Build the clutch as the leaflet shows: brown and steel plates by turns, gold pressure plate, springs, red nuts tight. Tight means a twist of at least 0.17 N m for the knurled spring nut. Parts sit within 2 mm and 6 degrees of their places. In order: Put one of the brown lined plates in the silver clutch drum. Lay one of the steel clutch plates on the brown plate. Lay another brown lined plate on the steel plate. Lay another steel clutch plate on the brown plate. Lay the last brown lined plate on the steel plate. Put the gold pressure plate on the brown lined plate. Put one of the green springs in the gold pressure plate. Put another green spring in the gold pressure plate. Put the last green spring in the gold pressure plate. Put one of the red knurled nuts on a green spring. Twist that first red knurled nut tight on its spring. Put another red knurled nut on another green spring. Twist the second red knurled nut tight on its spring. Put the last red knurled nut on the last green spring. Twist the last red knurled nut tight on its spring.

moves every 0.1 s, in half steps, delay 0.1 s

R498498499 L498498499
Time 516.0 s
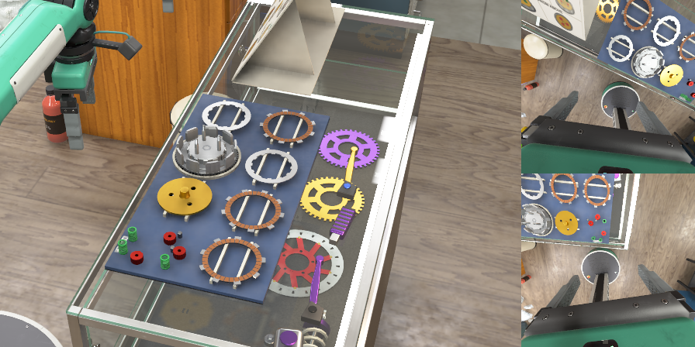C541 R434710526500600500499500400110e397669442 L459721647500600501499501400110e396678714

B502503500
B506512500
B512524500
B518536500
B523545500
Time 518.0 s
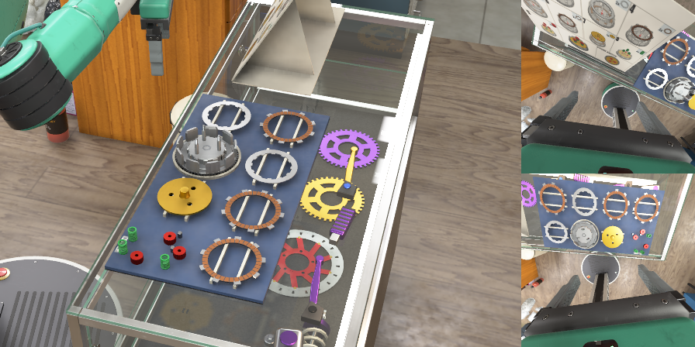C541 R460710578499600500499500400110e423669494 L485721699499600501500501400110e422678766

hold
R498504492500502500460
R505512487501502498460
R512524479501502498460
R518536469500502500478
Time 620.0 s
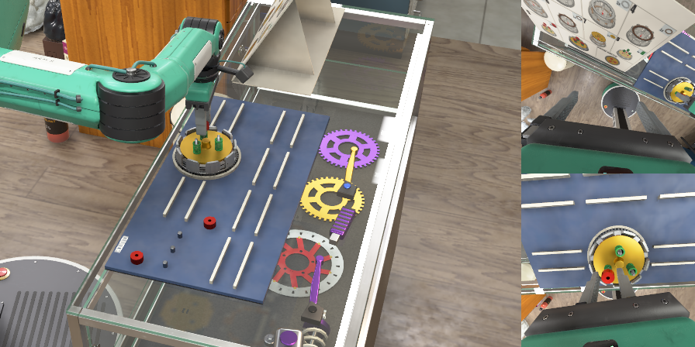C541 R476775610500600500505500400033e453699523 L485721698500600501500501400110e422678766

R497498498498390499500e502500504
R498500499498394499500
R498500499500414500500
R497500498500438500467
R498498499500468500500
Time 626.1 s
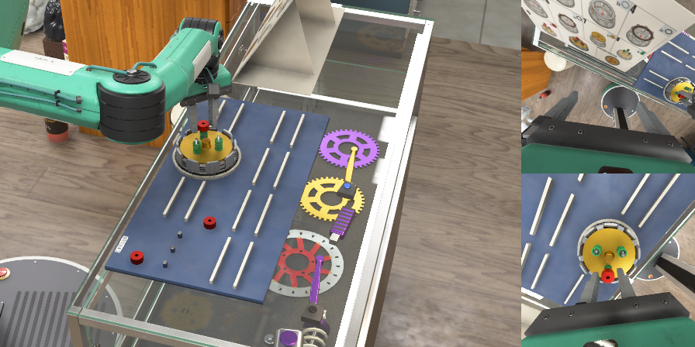C541 R476775610500600500423500436033e453698523 L485721698500600501500501400110e422678766

R498498499500390500500
R498500499500390500500
R497500498500390500500
R497498498500390500500e502500504
R499498497501390498500 Le506500497
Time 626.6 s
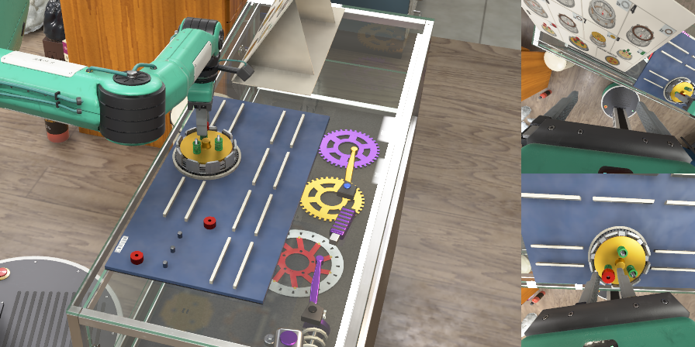C541 R476775610499600500515500401033e453699523 L485721698500600501500501400110e422678766

R498498499501390498500
R497500498498394499500e501500503
R498496499498412499500
R498498499500436500467
R498498499500468500500
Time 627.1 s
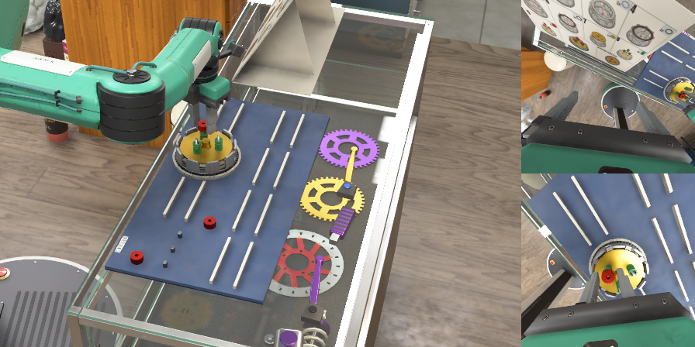C541 R476775611500600500582500443033e453699523 L485721699500600501500501400110e422679766

R498500496500494500500
hold
hold
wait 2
R497500498500532500500
R497500498500566500500
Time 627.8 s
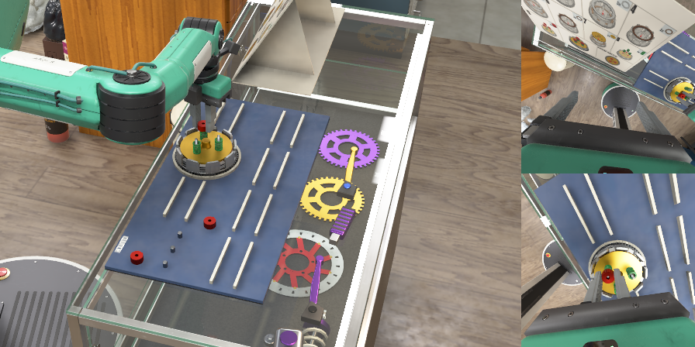C541 R476775611500600500585500447022e453699523 L485721699500600501500501400110e422679766

R497500498500588500500e502498504
R497500498500600500500
R497500498500608500500
R497500498500608500500
R497500498500608500500e501496503
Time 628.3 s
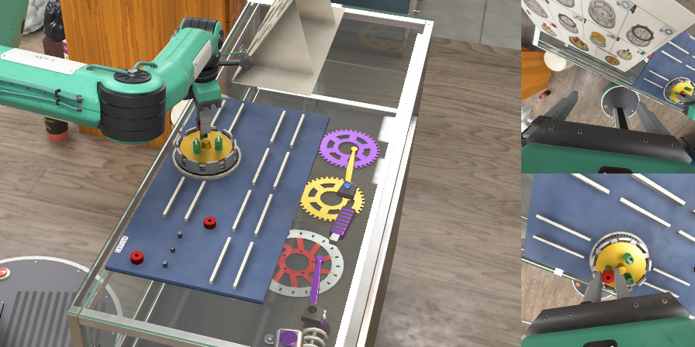C541 R476775610500600500513500401022e453699523 L485721698500600501500501400110e422678766

R497500498502608501500
R497500498502608501500
R497500498500608500500
R497500498500610500500e502500504
R497500498500610500500
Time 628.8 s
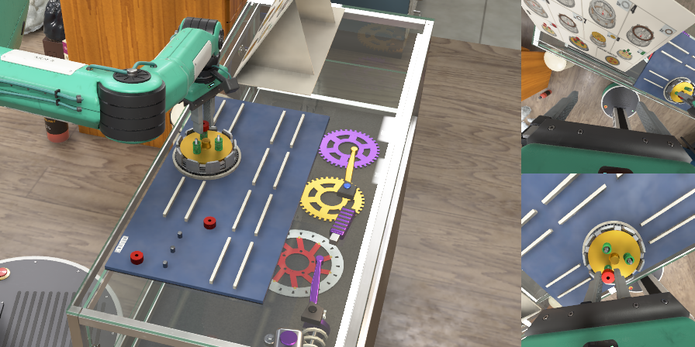C541 R476775610500600500423500437022e453699523 L485721698500600501500501400110e422678766

R498500499500608500500
R498500499501608498500e501502503
R498500499501608498500
R498500499503608499500
R498500499503608499500e501500503
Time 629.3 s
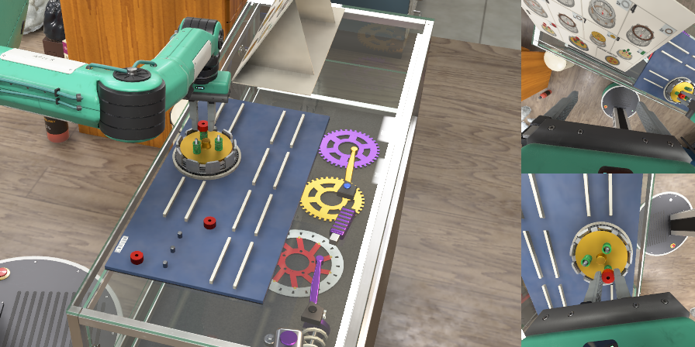C541 R476775610500600500405500532022e453699523 L485721698500600501500501400110e422678766

R498500499500608500500
R498500499500610500500
R498500499500610500500e501498503
R498500499500608500500
R498500499500608500500
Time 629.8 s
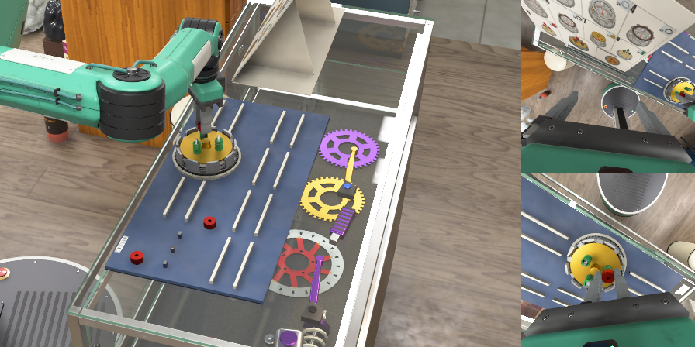C541 R476775610500600500468500595022e453698523 L485721698500600501500501400110e422678766

R498500499500608500500
R498500499500608500500e502500504
R498500499500608500500
R498500499500608500500
R499500497500610500500e500498500
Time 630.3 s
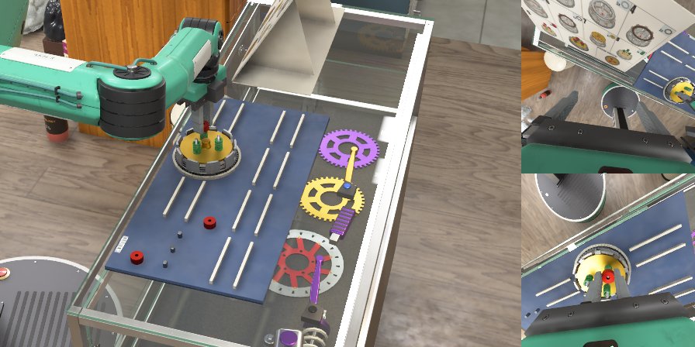C541 R476775610500600500563500578022e453697523 L485721698500600501499501400110e422678766

R499500497502606501500
R499500497500586500500
R497500498500558500511
R497500498500510500500
R498498499500464500500
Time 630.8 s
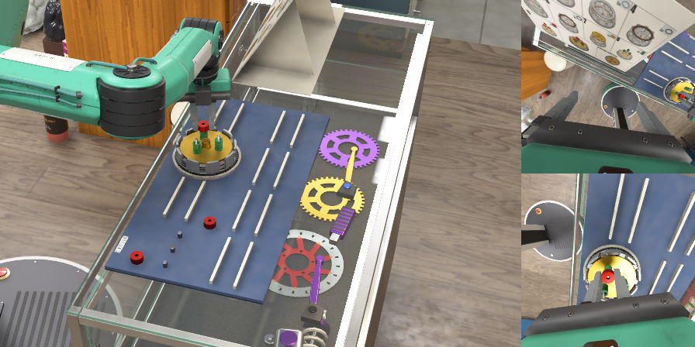C541 R476776610500600500600500505033e453698523 L485721698500600501500501400110e422678766

R498498499501426498500
R497498498501402498500e500498500
R497498498500390500500
R498498499500388500500
R498500499500390500500
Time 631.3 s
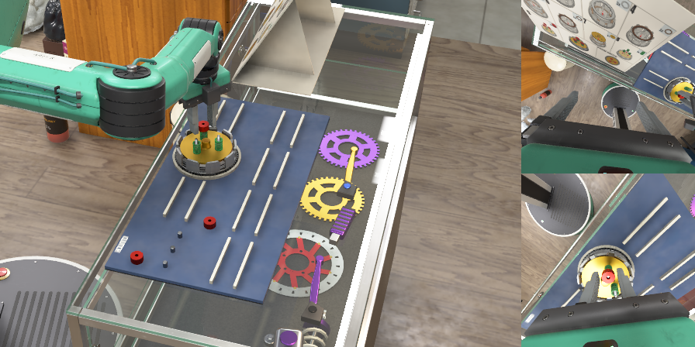C541 R476776611500600500566500575033e453698523 L485721698500600501500501400110e422678766

R499498497499390497500
R499498497501390498500
R497498498500390500500e501498503
R497498498500390500500
R498496499500390500500
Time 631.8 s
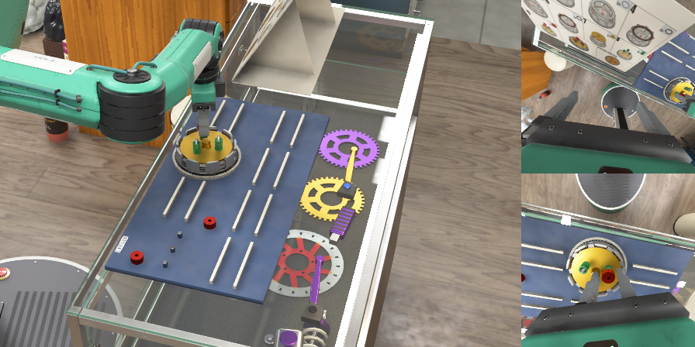C541 R476776610500600500480500598033e453698523 L485721698500600501500501400110e422678766

R498498499500390500500
R498498499501390498500
R498498499501390498500e501496503
R497498498500390500500
R497498498498390499500
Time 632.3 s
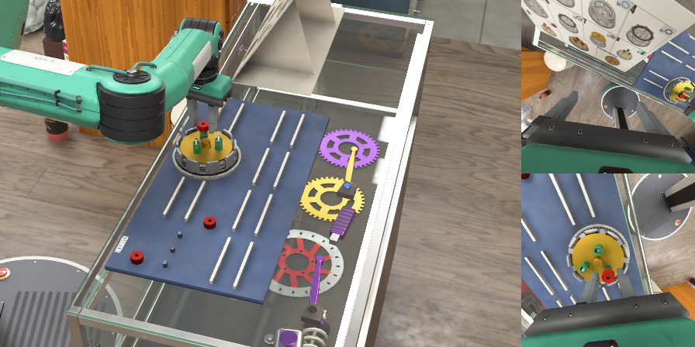C541 R476776610500600500406500533033e453698523 L485721698500600501500501400110e422678766

R498500499500390500500
R498500499500390500500
R498498499500390500500
R497498498500388500500e501498503
R497498498500388500500
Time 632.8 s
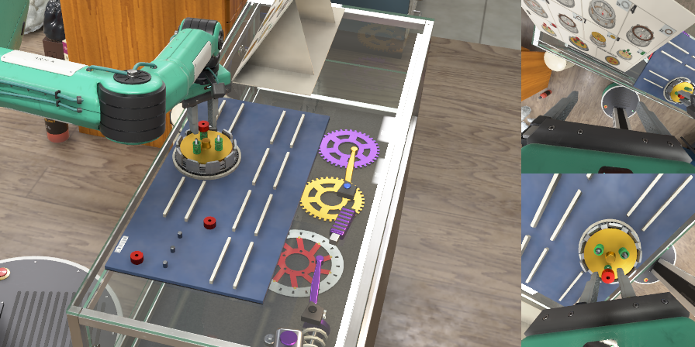C541 R476776611500600500423500437033e453699523 L485721698500600501500501400110e422678766

R498498499500390500500
R498498499500390500500
R499500497500390500500e502500504
R498500496501390498500
R497498498501390498500
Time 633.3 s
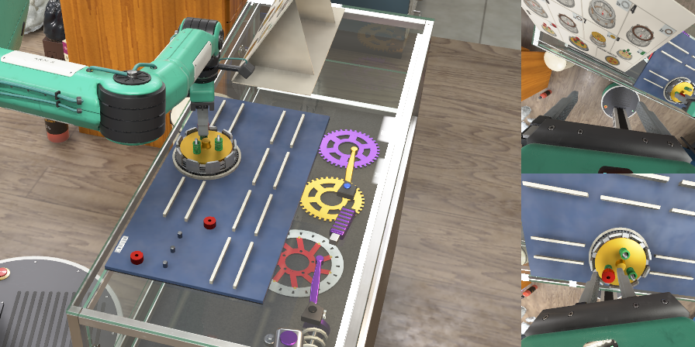C541 R476775610500600500525500403033e453699523 L485721698500600501499501400110e422677766

R497500498498394499500
R498498499498412499500
R498498499500436500467
R498498499500468500500
R498498499500494500500
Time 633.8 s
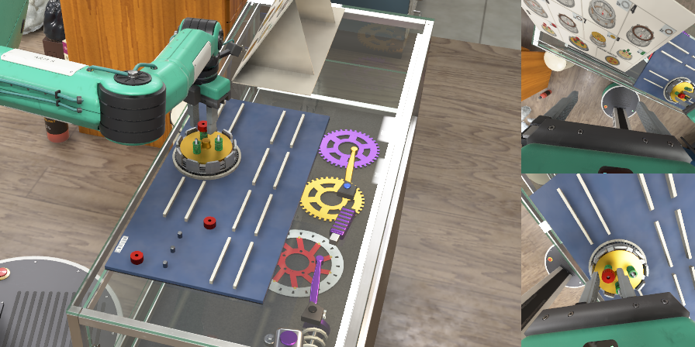C541 R476776610500600500586500449023e453699523 L485721699500600501500501400110e422677766

hold
hold
hold
hold
R498498499500532500500
R498498499500566500500
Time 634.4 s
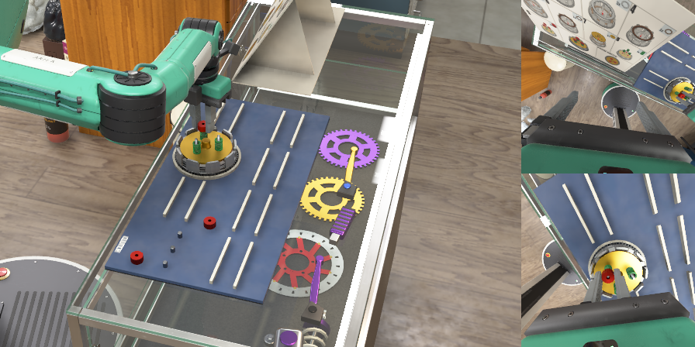C541 R476776610500600500581500442022e453700523 L485721698500600501499501400110e422677766

R498498499500588500500
R498498499500600500500e500498500
R498498499500606500500
R498498499500608500500
R498498499500610500500
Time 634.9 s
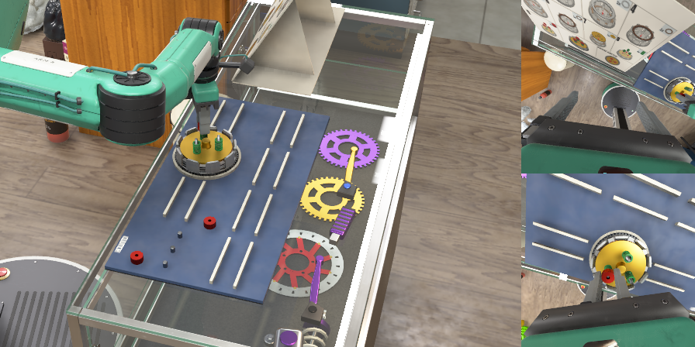C541 R476776610500600500503500400022e453700523 L485721698500600501500501400110e422678766

R498498499500608500500
R498498499500608500500e502500501
R498498499500608500500
R498498499500608500500
R498498499500608500500e500500500
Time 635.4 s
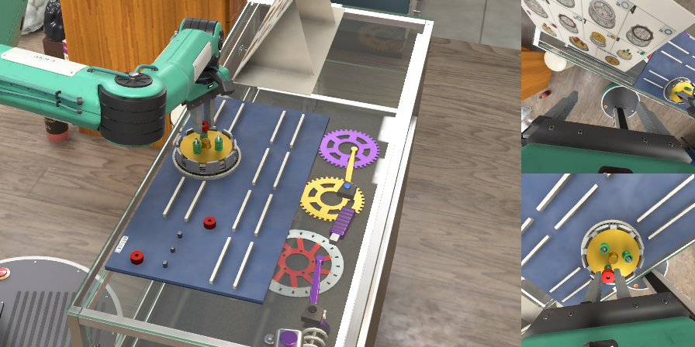C541 R476776610500600500417500445022e453701523 L485721698500600501499501400110e422677766

R498498499500610500500
R497498498500610500500
R497498498500608500500
R497498498500608500500e501498503
R498498499501608498500
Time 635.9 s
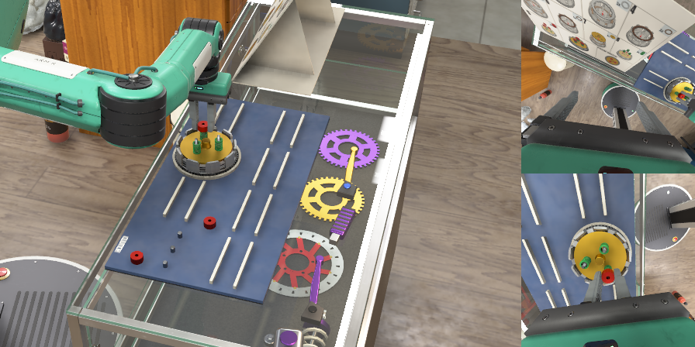C541 R476776610500600500409500541022e453700523 L485721698500600501500501400110e422678766

R498498499501608498500
R498498499500608500500
R498498499500608500500e502502504
R498498499500608500500
R498498499501610498500
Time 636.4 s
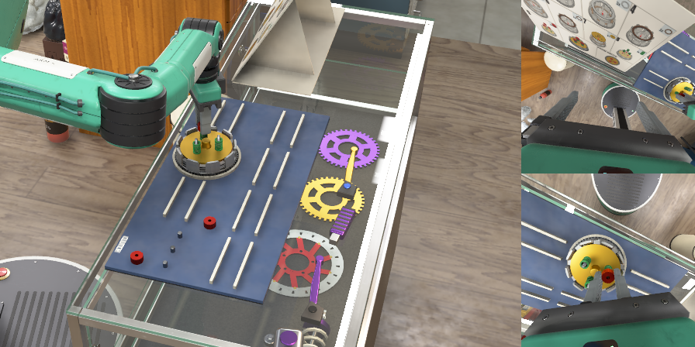C541 R476776610500600500486500599022e453701523 L485721698500600501499501400110e422676766

R497498498501610498500e499502502
R497498498502608501500
R497498498502608501500
R497498498500608500500e502500501
R498498499500608500500
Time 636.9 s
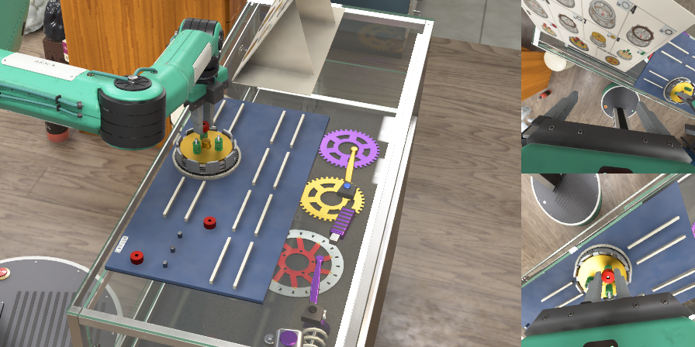C541 R476776610500600500570500571022e453701522 L485721698500600501500501400110e422678766

R498498499500604500500
R498498499500586500500e499502497
R498498499500560500511
R497498498500512500500
R498498499501464498500
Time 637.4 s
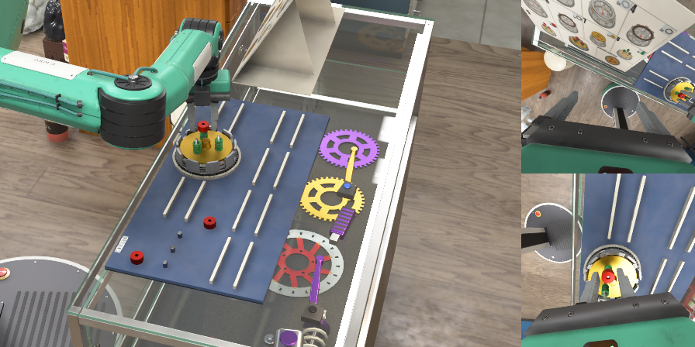C541 R476776611500600499600500505033e453701523 L485721698500600501500501400110e422678766

R497500498500424500500
R497500498500400500500
R498498499500392500500e501498503
R498498499500390500500
R498498499500390500500
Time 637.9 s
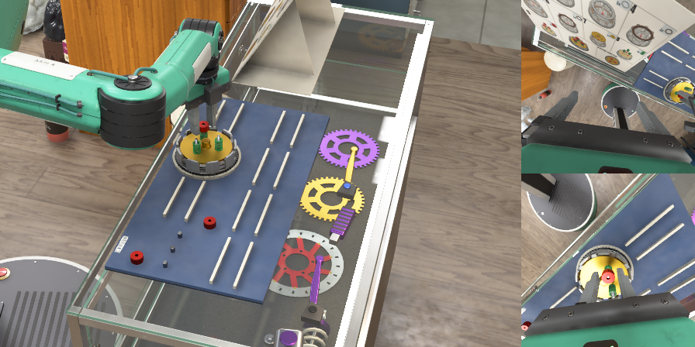C541 R476776610500600500566500575033e453701523 L485721698500600501500501400110e422678766

R499498497501390498500e500494500
R498498496501390498500
R497498498500390500500
R497500498500390500500
R498498499500388500500
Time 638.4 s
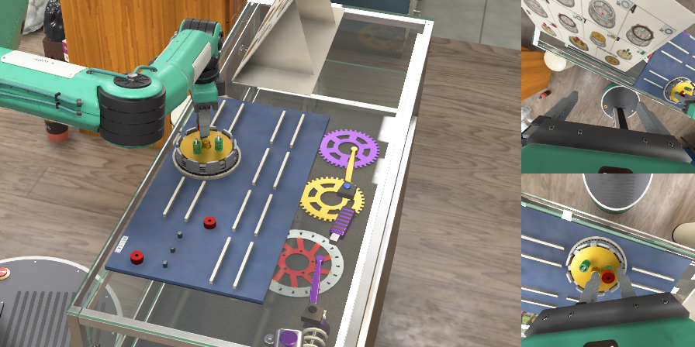C541 R476776610500600500460500592033e453701522 L485721698500600501500501400110e422678766

R498498499498390499500
R498498499501390498500e501494503
R498498499501390498500
R497498498500390500500
R497498498500390500500
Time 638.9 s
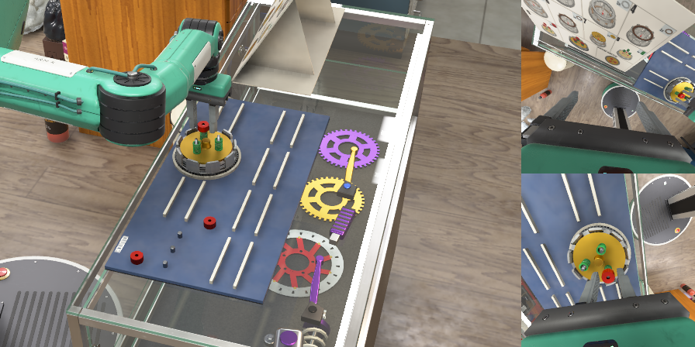C541 R476776610500600500401500513033e453700523 L485721698500600501500501400110e422678766

R499498497500390500500
R499498497500390500500
R498500499500390500500e502498504
R497500498500390500500
R497498498499388497500
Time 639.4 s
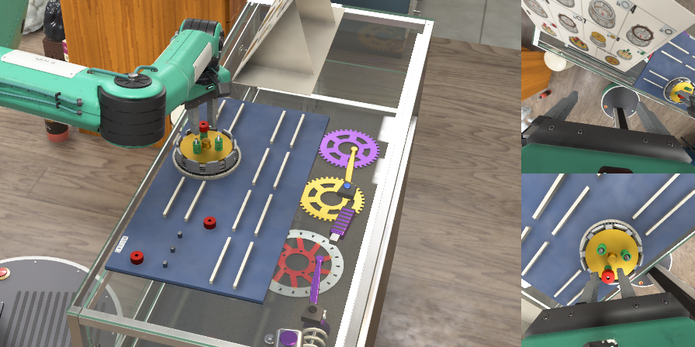C541 R476776610500600500438500422033e453700523 L485721698500600501499501400110e422677766

R497500498500390500500
R498496499500390500500
R498498499500390500500
R498498499500390500500
R498498499500390500500e501496503
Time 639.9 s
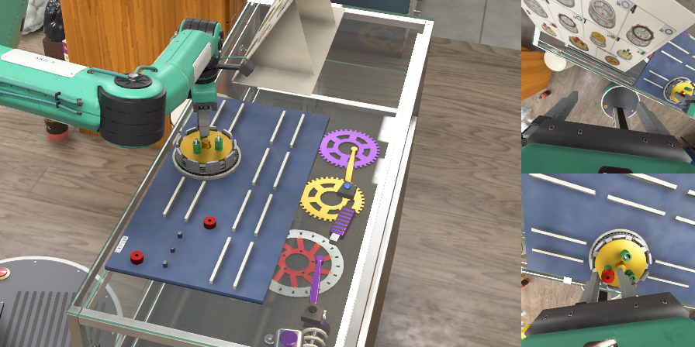C541 R476776610500600500535500406033e453701522 L485721698500600501500501400110e422677766

R497498498498394499500
R497498498499412497500
R498498499500436500467
R498500499500468500500
hold
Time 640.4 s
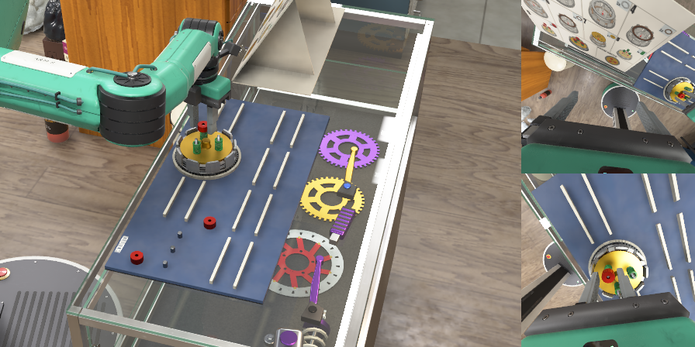C541 R476776610500600500587500450033e453700523 L485721698500600501499501400110e422678766

R497498498500502500500
hold
hold
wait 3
R497498498500532500500
R497498498500568500500
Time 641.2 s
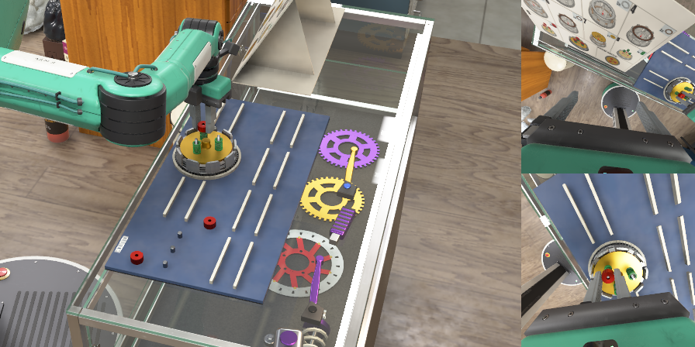C541 R476776611500600500586500450023e453700523 L485721699500600501500501400110e422678766

R497498498500592500500e502496504
R497498498500604500500
R497498498502610501500
R497498498502612501500
R497498498500612500500e499500497
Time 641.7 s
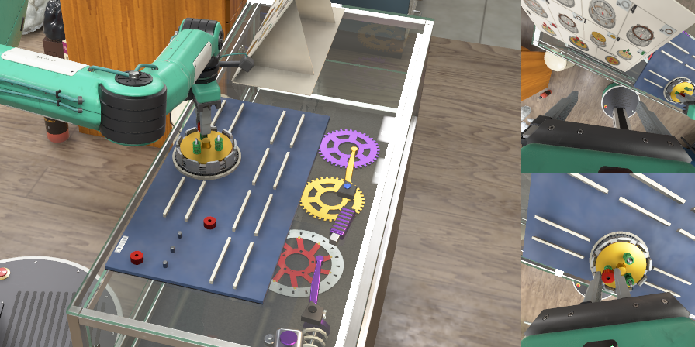C541 R476776610500600500511500401022e453700523 L485721699499600501499501400110e422677766

R497498498502612501500
R497498498502610501500
R497498498501610498500e500498500
R497498498501612498500
R498498499500612500500
